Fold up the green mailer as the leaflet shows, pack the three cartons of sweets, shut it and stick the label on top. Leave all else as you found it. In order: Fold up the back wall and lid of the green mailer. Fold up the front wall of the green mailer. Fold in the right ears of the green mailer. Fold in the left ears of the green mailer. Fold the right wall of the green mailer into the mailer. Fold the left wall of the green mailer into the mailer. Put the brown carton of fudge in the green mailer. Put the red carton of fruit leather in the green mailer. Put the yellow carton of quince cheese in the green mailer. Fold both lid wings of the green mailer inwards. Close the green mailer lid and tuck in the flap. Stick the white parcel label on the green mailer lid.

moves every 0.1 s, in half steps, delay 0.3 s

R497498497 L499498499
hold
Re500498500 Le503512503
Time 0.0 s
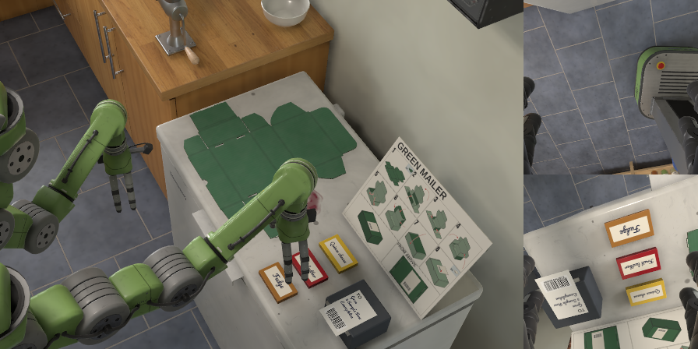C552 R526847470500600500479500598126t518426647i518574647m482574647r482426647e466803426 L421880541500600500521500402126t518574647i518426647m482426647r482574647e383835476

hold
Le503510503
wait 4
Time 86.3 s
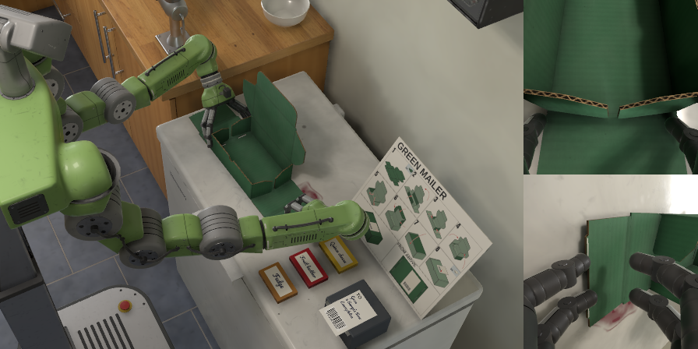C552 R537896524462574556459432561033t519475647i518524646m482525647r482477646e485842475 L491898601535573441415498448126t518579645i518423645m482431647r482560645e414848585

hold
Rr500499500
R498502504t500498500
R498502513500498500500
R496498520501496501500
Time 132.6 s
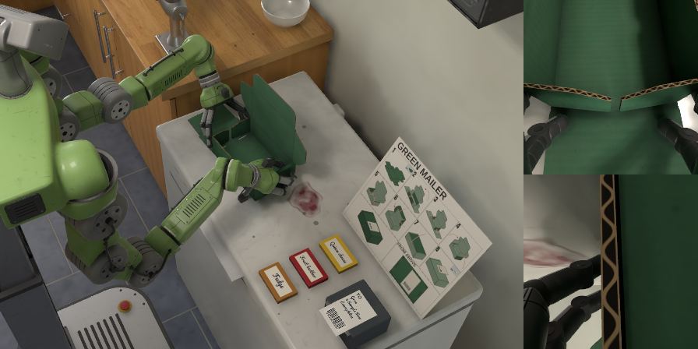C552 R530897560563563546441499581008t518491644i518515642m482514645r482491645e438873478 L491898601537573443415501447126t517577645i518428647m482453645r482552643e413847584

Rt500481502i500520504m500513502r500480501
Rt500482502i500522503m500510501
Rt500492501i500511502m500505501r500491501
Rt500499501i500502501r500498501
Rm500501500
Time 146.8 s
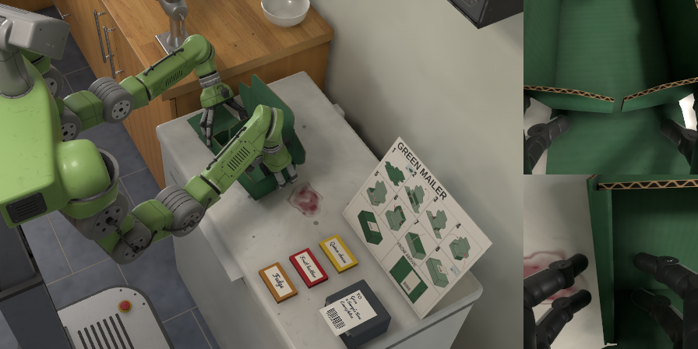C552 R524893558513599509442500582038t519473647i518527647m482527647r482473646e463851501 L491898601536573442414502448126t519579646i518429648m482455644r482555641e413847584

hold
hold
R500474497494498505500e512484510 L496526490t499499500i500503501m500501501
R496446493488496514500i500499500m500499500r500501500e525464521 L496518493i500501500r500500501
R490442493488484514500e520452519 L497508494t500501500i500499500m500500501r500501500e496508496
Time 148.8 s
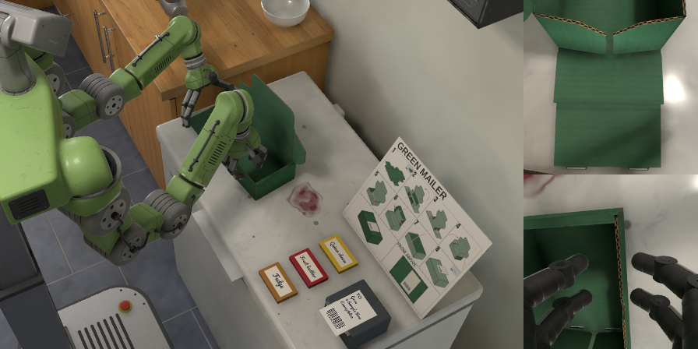C552 R501881558512599508419515443037t519473647i518526646m482526647r482474646e452857499 L479891614532584456419501442126t518595632i518404633m482409636r482591636e408844584

hold
R499498496500500500500
hold
hold
hold
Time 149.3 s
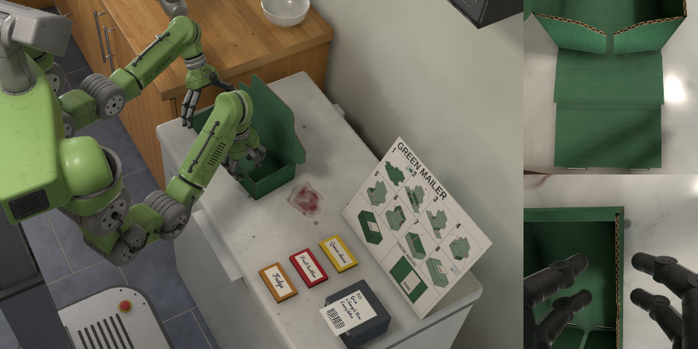C552 R501882558511599508420514442037t519473647i518526646m482526647r482474646e453857499 L479891614532584456419501442126t518590636i518409636m482409636r482591635e408844584

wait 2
R496496496 L497496497
L496496496
R497496494
R499498496
hold
R499500499t500502500i500499500m500498500r500501500 Lt500499501i500503502m500503502r500499501
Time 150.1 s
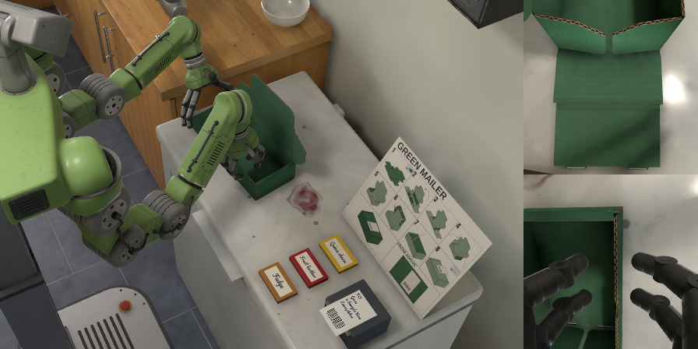C552 R501881557512599508420514442037t519473647i518526646m482526647r482474646e452856499 L478891614532584456419501442126t518590636i518409636m482409636r482591635e407844584

R499518499497500506500t500505500i500495500m500495500r500505500 Lt500493505i500508506m500508506r500494505
R497544500492500512500e507494505 Lt500489508i500513509m500513509r500489508e501502501
R496556498489502515500t500505500i500495500m500495500r500505500 Lt500488508i500513508m500513508r500488508
R496552498491502514500t500505500i500495500m500495500r500505500 Lt500490506i500514506m500514506r500487507
R497534500494500508500t500505500i500495500m500495500r500505500 Lt500491503i500514503m500514503r500488504
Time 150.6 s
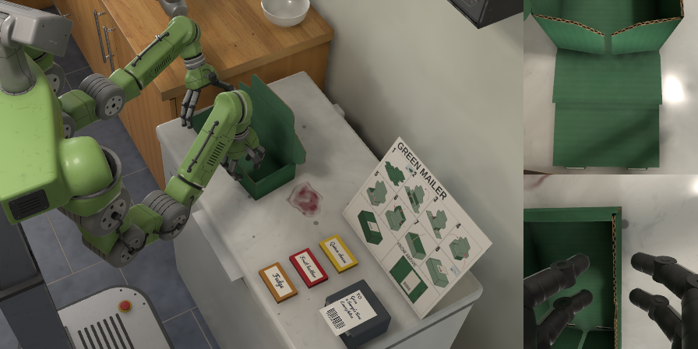C552 R501884557509599506419510442031t519477647i518524646m482523647r482477646e453856499 L478891614532584456419501442126t518586639i518414639m482414639r482588638e407844584

Rt500505500i500495500m500495500r500505500 Lt500492501i500511501r500489502
Rt500505500i500495500m500495500r500505500 Lt500494500i500511500m500511500r500490501
Rt500505500i500495500m500495500r500505500 Lt500496500i500511500m500512500r500488500
Rt500505500i500495500m500495500r500505500 Lt500495500i500512500m500512500r500487500
Rt500505500i500495500m500495500r500505500 Lt500490500i500512500m500512500r500488500
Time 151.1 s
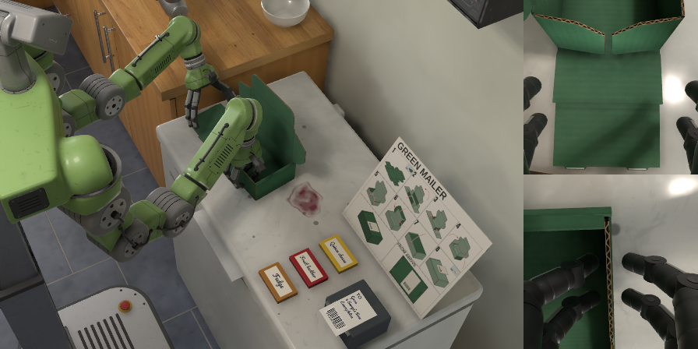C552 R500894558500600499418500442016t519484647i518516647m482516647r482484646e454856501 L479891614532584456419501442119t518570647i518435647m482434647r482569646e407844584

Rt500505500i500495500m500495500r500505500 Lt500490500i500512500m500512500r500488500
Rt500505500i500495500m500495500r500505500 Lt500490500i500512500m500512500r500487500
Rt500505500i500495500m500495500r500505500 Lt500491500i500512500m500512500r500488500
R499500496t500503498i500496498m500495498r500504498 Lt500491500i500512500m500512500r500488500
R504500478500504500500t500512493i500483490m500482490r500516491 L500492497505516493500t500490500i500512500m500512500r500488500
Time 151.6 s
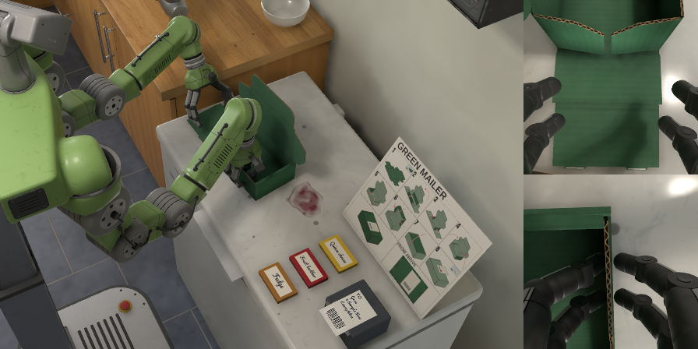C552 R500894558500600500418500442002t519492647i518509647m482509647r482491647e454856500 L479891614532584456419501442089t518557647i518453647m482453647r482550646e407844584

R512500454500506500500t500520488i500471482m500471482r500528483 L502484496511534482500t500490500i500512500m500512500r500488500
R517500441500508500500t500524486i500468479m500467478r500532479 L503480494514544476500t500490500i500510500m500511500r500488500
R518500434500510500500 L502478493515546475500t500489500i500505500m500505500r500495500
R518498431500510500500 L503478494515544475500t500488500i500504500m500504500r500495500
R517498433500510500500 L502478496514544476500t500488500r500496500
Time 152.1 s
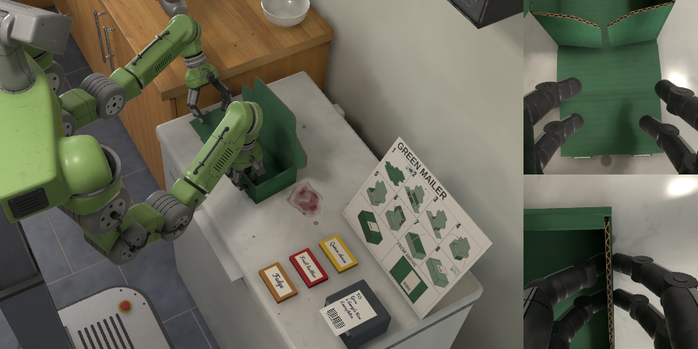C552 R502894551500600500417500444000t519494646i518507646m482507646r482494646e453857496 L479889614532583455411511456056t518542647i518470647m482470647r482532647e408844584

R515500440500508500500 L502480496514546476500t500496499i500508498m500508498r500492498
R515500448500506500500 L502480496514546476500t500499500i500501500m500501500r500499500
R510498464503504503500 L503480497514544476500t500498500i500501500m500501500r500499500
R506492480508502506500 L503478497515544475500t500490498i500510497m500510497r500490497
R503490489511502506500 L502480496514544476500t500497500i500498500m500498500r500501500
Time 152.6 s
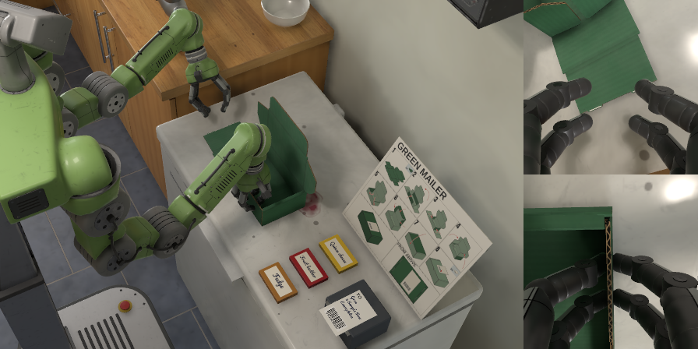C552 R507894535500600500412501452000t519494646i518507646m482507646r482494646e452859487 L480884613531582452406535500034t518528646i518478646m482478646r482523646e410843586

R502492493511500506500 L502480496514544476500r500503501
R502492493512500508500 L502482496514544476500
R503492492514500506500 L502486496512542478500
R502494493510500505500 L501488499514540479500
R499496496 L503492500514538479500
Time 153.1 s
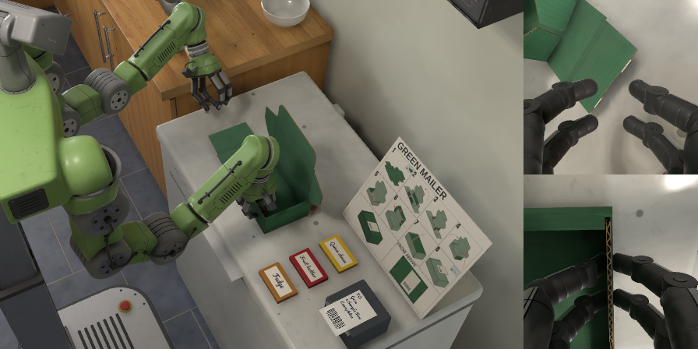C552 R508892531495600509412500453000t519494646i518507646m482507646r482494646e453858483 L481878613529582451426552542031t518524646i518478646m482478646r482523646e411841587

L503508503511534482500
L502524509508528485500
L501538513505516490500
L502544514
L500530508
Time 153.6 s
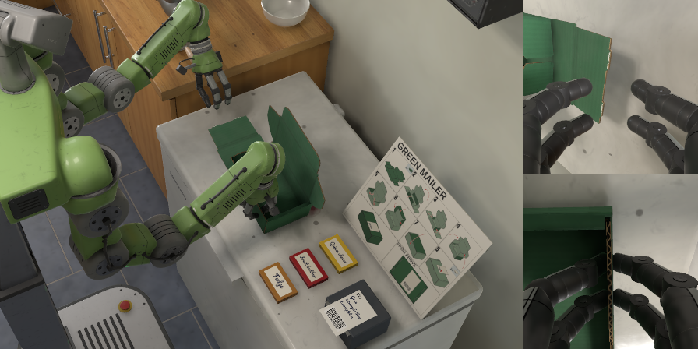C552 R508891530493599514412500453000t519494646i518507646m482507646r482494646e453858482 L482878613527582450457557570033t518525646i518476646m482476646r482524646e414843589

L499510501
hold
hold
hold
hold
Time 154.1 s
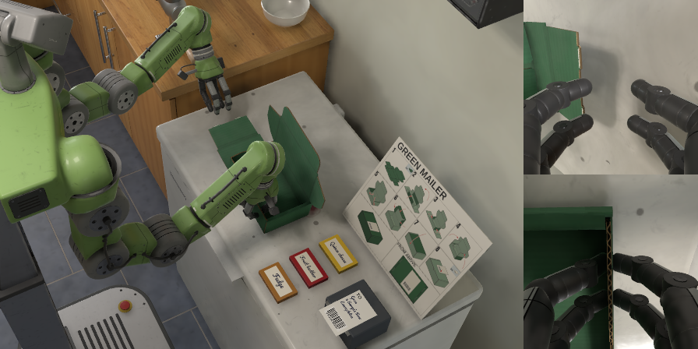C552 R509891530493599514412500453000t519494646i518507646m482507646r482494646e453858482 L482886616527582449462557572033t518525646i518476646m482476646r482524646e414846591

L506516489499500499500
L511534479496502498500
L512536475494502497500
L512524475493500495500e502526493
L509500475493500495500e502516496
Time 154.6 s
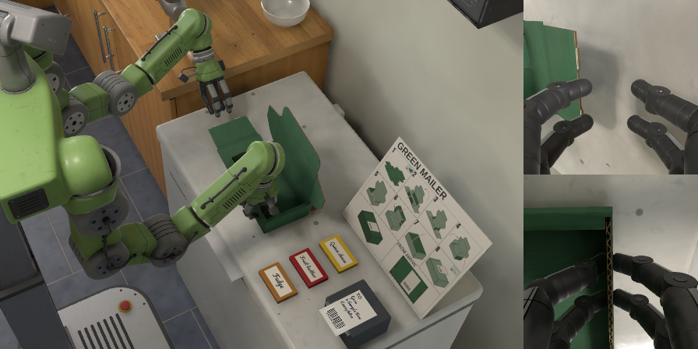C552 R508891530493599514412500453000t519494646i518507646m482507646r482494646e453858482 L484890614527581448462559572033t518525646i518476646m482476646r482524646e414848590

Re503502500 L508480476494500497500e502498496
L513470469493500495500i500498501m500498501
L517474460490500495500m500496501
L522482453490500495500i500495502m500494502
L523488449490500495500i500494502
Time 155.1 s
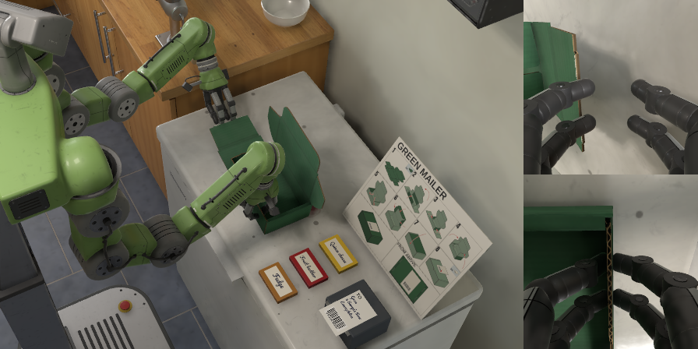C552 R509892529493599513411500453000t519495646i518507645m482507646r482494646e453858482 L487889608530577443465564568029t518525646i518479645m482480645r482524646e415850588

L523496446489500494500i500494502m500494502
L523502446488500492500i500495501
L523512449483500491500
L522518453479500489500i500498500m500500499
L519522455481500491500i500498501
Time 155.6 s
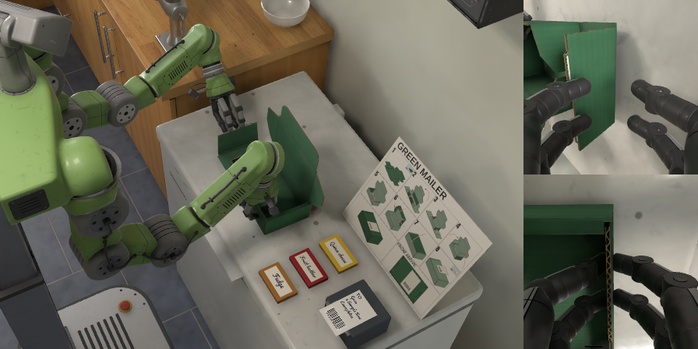C552 R509891530493599513412500453000t519495646i518507646m482506646r482494646e453858482 L494886595534569436468572561034t518525646i518474647m482474647r482524646e415852584

L516522461485500492500
L509512475m500501500
hold
hold
hold
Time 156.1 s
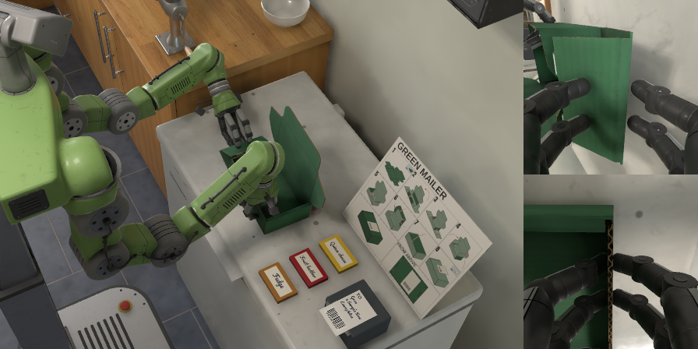C552 R509891530493599513411500454000t519495646i518507645m482506646r482494646e453858482 L499891585538556426474583550035t518525646i518474647m482474646r482524646e415856582

Li500501500
L499500499499500499500
R497502503497500497500 L497496500489500494500i500502499
R494504505492500494500 L497494500482500489500
R494504505489500494500 L499492499482500489500i500502499
R494504505489500494500 L502492493488500492500
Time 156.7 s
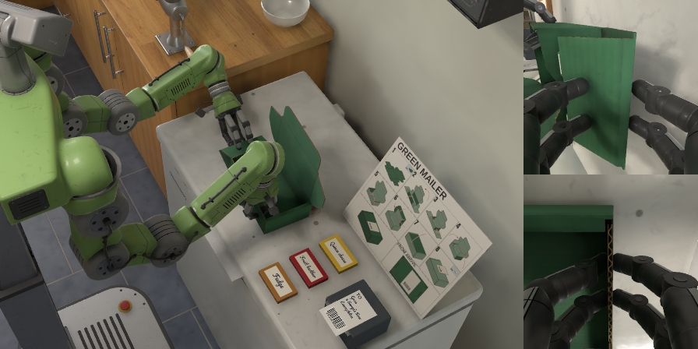C552 R509891530493599513411500454000t519495646i518507645m482506646r482494646e453858483 L499891585538555426475584548035t518525646i518474647m482475647r482524646e415856582

R494504505489498494500 L505496485t500499500
R496506504489498494500 L509496478504500502500t500498500i500502500
R497508503492500497500 L514490468521500511500t500496499i500504499m500504499r500495499
R496508501494500497500 L517484460535500517500t500493498i500509498m500509498r500490498
R497504500 L520482457540500520500
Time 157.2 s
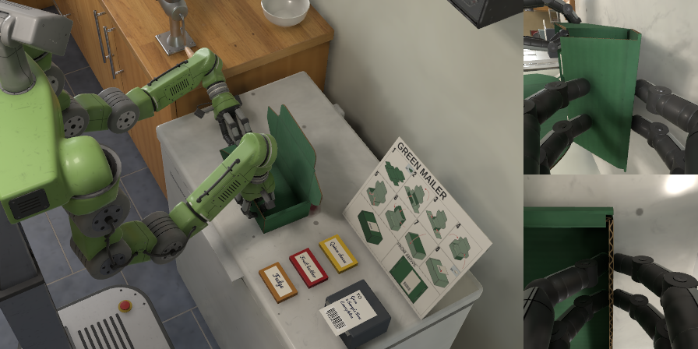C552 R508893531499600502412500453000t519495646i518507646m482506646r482494646e452859485 L499889583541544420480590539036t518526647i518475646m482475647r482526647e415856582

L520488457542500521500t500495499
L517494465542500521500t500498500i500502500m500502500r500497499
L514498474540500520500i500499500m500500501r500499500
L508502482540500520500t500501501i500498501m500499501r500501501
L505504485542500521500m500498501r500502501
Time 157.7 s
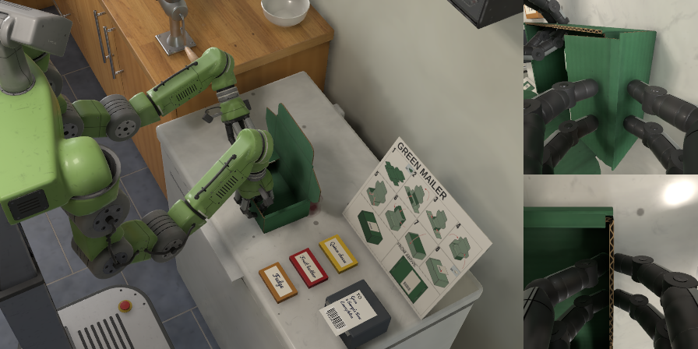C552 R508894532501600499411501454000t519495646i518507646m482506646r482494646e452859486 L504887574531573440466568565022t518520645i518482645m482482645r482519646e419854573

L505508487540500523500t500501500i500497501m500498500
L505512487540500523500
L503518489542500521500
L502522490540500520500m500499500
L500532492529500517500i500499500r500500499
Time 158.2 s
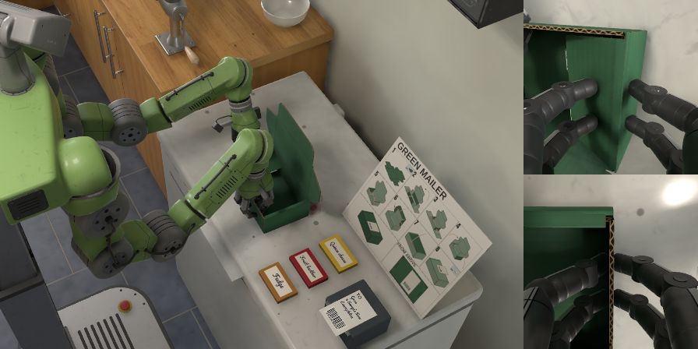C552 R508894532501600499411501454000t519495646i518507646m482506646r482494646e452859486 L506888571514595473456531584027t518522646i518480646m482479646r482522646e427849565

L500538494518500511500t500499500e515514484
L497530497510500505500t500499500r500499500
hold
Re499482499
L496506498499500501500
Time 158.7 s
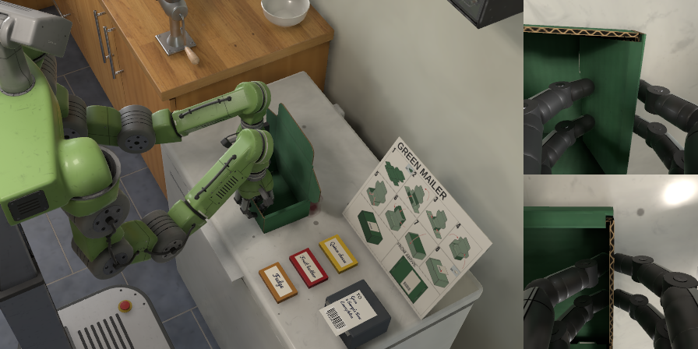C552 R508894532501600499411501454000t519495646i518507646m482506646r482494646e452860486 L506895570500600500454500589031t518525647i518478646m482478646r482524646e432850559

hold
L497506500t500496499i500502500m500503500r500495499
L496510501t500488497i500513496m500514496r500484495
L496516501t500484495i500520493m500520493r500478492
L496520501t500485495i500518493m500519493r500479492
Re497482500 L497520500t500486495i500515495m500517494r500480493
Re497482500 L496520501t500485495i500515495m500518494r500479493
